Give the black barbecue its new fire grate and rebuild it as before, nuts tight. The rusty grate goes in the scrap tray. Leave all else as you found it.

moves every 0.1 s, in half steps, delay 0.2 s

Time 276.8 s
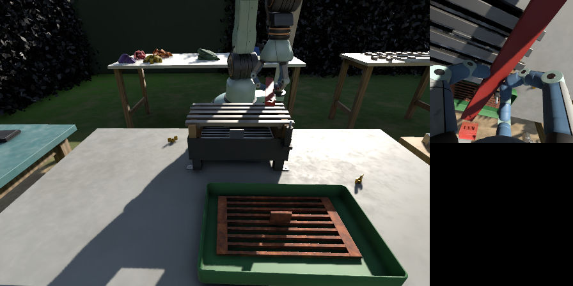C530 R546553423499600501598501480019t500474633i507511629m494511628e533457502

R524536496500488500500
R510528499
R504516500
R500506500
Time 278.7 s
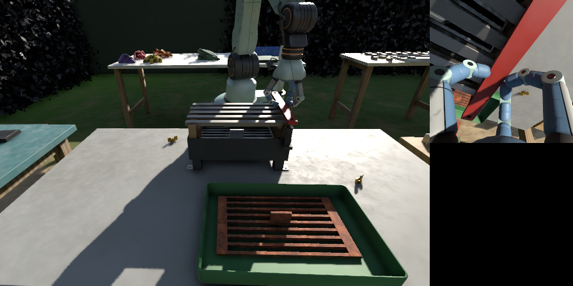C530 R556566421499600500600501496019t500474634i507511629m494511628e535459493

R500506500
R500508500
R500508500
R500508500
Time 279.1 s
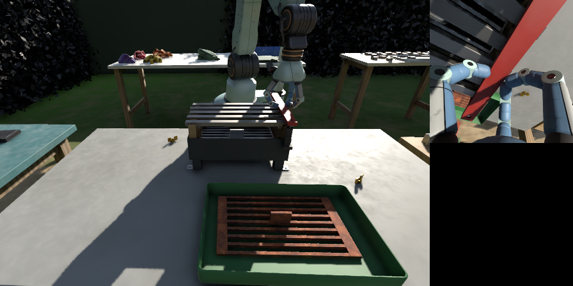C530 R556567421499600500600501496019t500474634i507511629m494511628e535459492

R500506502
hold
hold
hold
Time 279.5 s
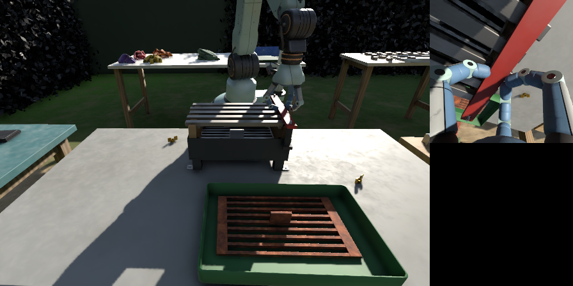C530 R556570421499600500600501496019t500474634i507511629m494511628e535459491

R500500500t500511494i495494495m504494496
Rt500501500i499500500m501500500
Rt500498503i502501500m498501500
Rt500496506i504502500m496502500
Rt500495506i512505501m488505501
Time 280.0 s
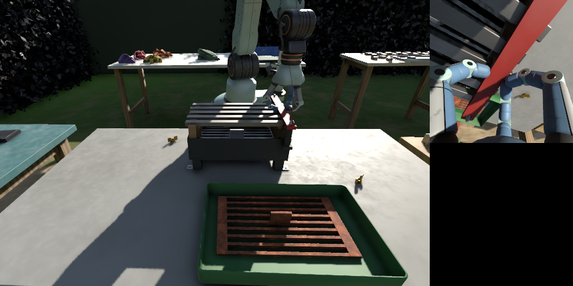C530 R556570421499600500600501496020t500473634i507512629m494512628e535459491

R500500500t500491506i516505503m484505503
Rt500487504i515503503m485503503
Rt500488502i510501502m490501503
Rt500488501i506500501m494500502
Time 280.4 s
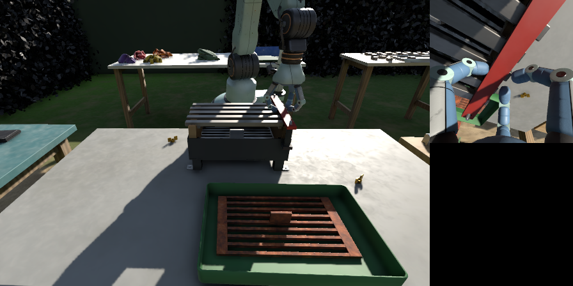C530 R556569421499600500600501496037t500470639i519516631m481516630e535459491

Rt500493499i503500501
R498500500t500493500
R498490500t500494500
R492476503t500499501
